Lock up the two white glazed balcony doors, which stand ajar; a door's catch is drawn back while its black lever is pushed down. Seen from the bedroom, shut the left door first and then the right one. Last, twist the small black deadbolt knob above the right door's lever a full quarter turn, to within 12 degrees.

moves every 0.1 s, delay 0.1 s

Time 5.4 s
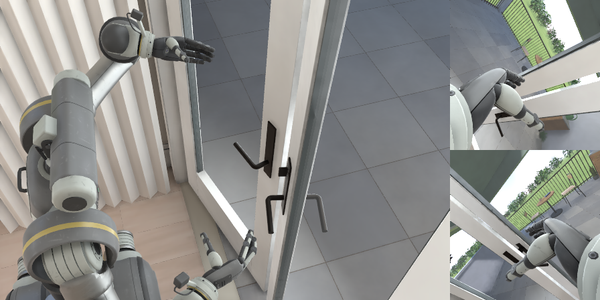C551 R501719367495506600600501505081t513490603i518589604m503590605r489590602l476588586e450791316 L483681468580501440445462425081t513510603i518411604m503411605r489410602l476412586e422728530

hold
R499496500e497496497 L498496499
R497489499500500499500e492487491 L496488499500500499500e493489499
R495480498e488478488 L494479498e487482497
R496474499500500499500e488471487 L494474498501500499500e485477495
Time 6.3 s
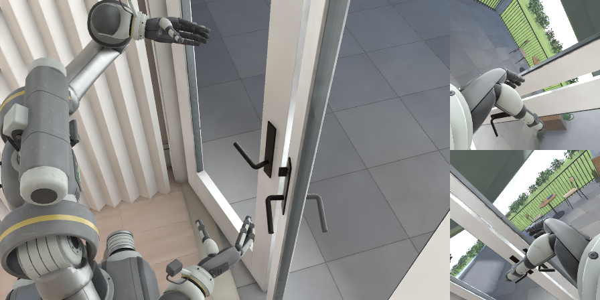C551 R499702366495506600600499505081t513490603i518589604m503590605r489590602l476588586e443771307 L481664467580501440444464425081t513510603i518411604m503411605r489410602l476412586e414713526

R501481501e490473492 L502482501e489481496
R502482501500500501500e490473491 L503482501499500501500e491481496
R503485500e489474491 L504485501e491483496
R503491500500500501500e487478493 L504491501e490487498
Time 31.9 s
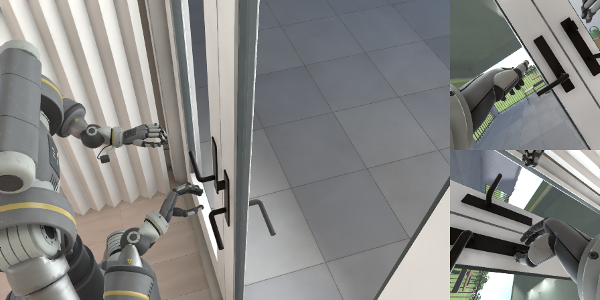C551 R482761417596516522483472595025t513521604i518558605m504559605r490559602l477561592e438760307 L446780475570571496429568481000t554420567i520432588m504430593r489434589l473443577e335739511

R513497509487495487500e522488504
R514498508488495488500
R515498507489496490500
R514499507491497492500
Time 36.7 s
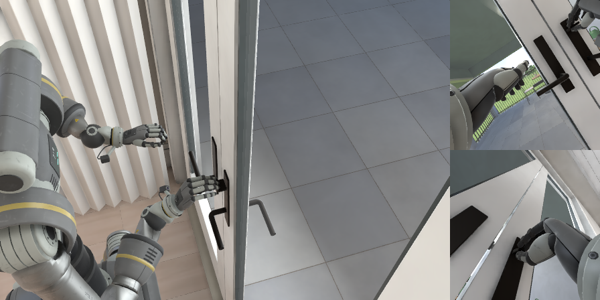C551 R489755426596500529503401490008t511526604i518545605m502548605r489552602l477544592e424780339 L446780475570571496429568481000t554420567i520432588m504430593r489434589l473443577e335739511

R477499482497500510500t501493500i500512500m500510500r500508500l500512500
R475498473496500513500t501491501i500514501m500511500r500509500l500513500
R476498467496500515500t501490501i499514501m501511500r501510500l500513500
R480498466496500515500t500490500i499513500m501511500r501511500l500511500
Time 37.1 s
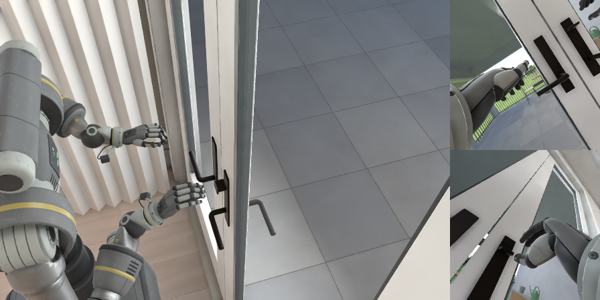C551 R479755414594520528522402495031t512517605i518560605m503561605r489562603l477559592e412779326 L446780475570571495429568481000t554420567i520432588m504430593r489434589l473443577e335739511

R485498468496500512500t500490500i500511500m501510500r500510500l500514500
R491499476498500508500t500494500i500507500r500506500
R495500485499501505500
R498500493
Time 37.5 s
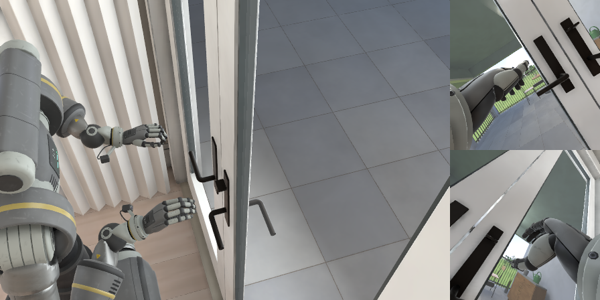C551 R474755404590533527535406499050t512508605i518570606m504570605r490571603l477572592e406775316 L446780475570571496429568481000t554420567i520432588m504430593r489434589l473443577e335739511

hold
R500500500500500500500
hold
hold
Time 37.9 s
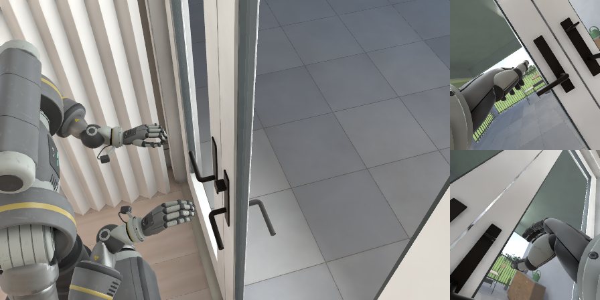C551 R474755403590534527535406500050t512508605i518571606m504570605r490571603l477573592e405775315 L446780475570571496429568481000t554420567i520432588m504430593r489434589l473443577e335739511

hold
hold
hold
hold
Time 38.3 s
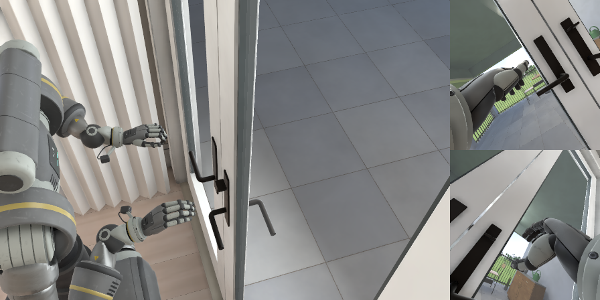C551 R474755403590534527535406500050t512508605i518571606m504570605r490571603l477573592e405775315 L446780475570571496429568481000t554420567i520432588m504430593r489434589l473443577e335739511

hold
hold
hold
hold
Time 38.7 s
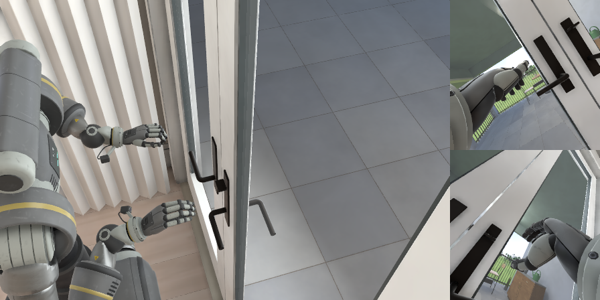C551 R474755403590534527535406499050t512508605i518571606m504570605r490571603l477573592e405775315 L446780475570571496429568481000t554420567i520432588m504430593r489434589l473443577e335739511

hold
hold
hold
hold
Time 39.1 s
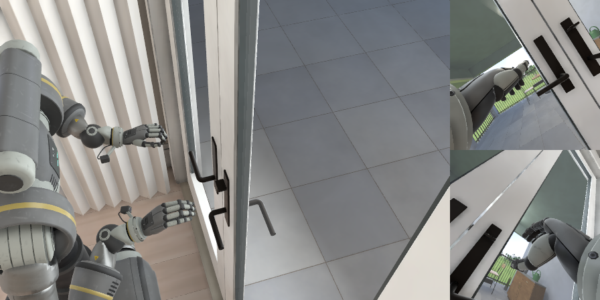C551 R474755403590534527535406499050t512508605i518571606m504570605r490571603l477573592e405775315 L446780475570571496429568481000t554420567i520432588m504430593r489434589l473443577e335739511

done
